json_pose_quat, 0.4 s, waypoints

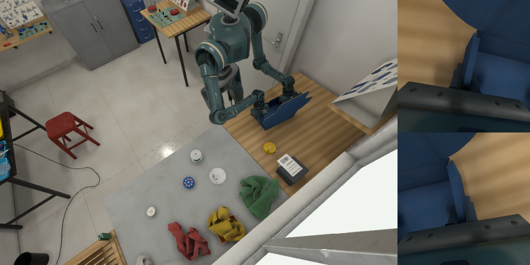R 388 -133 23, 37 -17 -91, -42 -91 0, 9. L 487 63 23, 39 -17 -91, -42 -91 -1, 10. Base. Camera 601 -867 1116, -40 33 -86, 77 63 -11
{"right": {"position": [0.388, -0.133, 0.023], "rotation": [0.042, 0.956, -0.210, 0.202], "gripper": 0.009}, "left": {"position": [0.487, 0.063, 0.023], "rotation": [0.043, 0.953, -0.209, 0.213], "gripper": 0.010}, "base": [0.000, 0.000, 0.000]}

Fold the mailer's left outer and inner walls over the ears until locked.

{"right": {"position": [0.389, -0.134, 0.023], "rotation": [0.040, 0.956, -0.206, 0.206], "gripper": 0.024}, "left": {"position": [0.487, 0.064, 0.007], "rotation": [0.041, 0.955, -0.205, 0.212], "gripper": 0.024}}
